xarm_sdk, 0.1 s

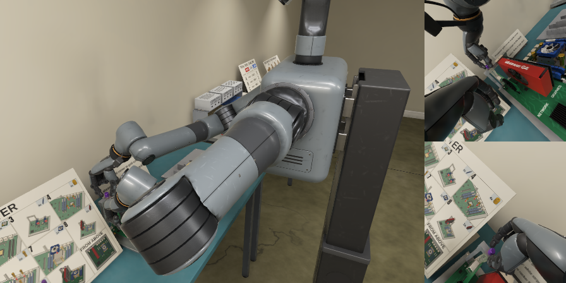R 598 160 150, -3 2 -100, 97 23 -2, 8, tips 15 29 124, 25 61 125, 6 45 64, -14 43 57. L 456 241 129, 0 0 -100, -95 31 0, 20, tips 16 -29 123, 25 -65 125, 6 -65 125, -13 -41 67. Base. Camera -33 741 702, 37 -83 -43, -91 -41 0
right.set_servo_cartesian([597.9, 160.1, 150.4, -178.6, -1.7, 103.5])
right.set_gripper_position(72)
right.move_thumb(15.4, 28.7, 123.7)
right.move_index(24.8, 61.4, 125.0)
right.move_middle(5.6, 45.2, 63.6)
right.move_ring(-13.6, 43.2, 56.7)
left.set_servo_cartesian([455.8, 241.3, 129.0, -179.9, 0.0, -108.1])
left.set_gripper_position(173)
left.move_thumb(16.4, -28.6, 123.2)
left.move_index(25.1, -64.8, 124.5)
left.move_middle(5.6, -64.6, 124.8)
left.move_ring(-13.1, -40.5, 66.7)
base.move(0.0, 0.0, 0.0)

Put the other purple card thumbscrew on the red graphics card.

right.set_servo_cartesian([597.2, 160.1, 150.1, -178.7, -1.7, 103.7])
right.set_gripper_position(70)
right.move_thumb(15.9, 29.1, 123.6)
right.move_index(24.7, 63.0, 124.9)
right.move_middle(5.6, 43.6, 70.8)
right.move_ring(-13.6, 40.6, 63.4)
left.set_servo_cartesian([455.8, 241.1, 129.1, -179.9, 0.1, -108.1])
left.move_thumb(16.4, -28.4, 123.3)
left.move_index(25.4, -65.0, 124.5)
left.move_middle(5.6, -64.7, 124.8)
left.move_ring(-13.2, -40.7, 66.8)
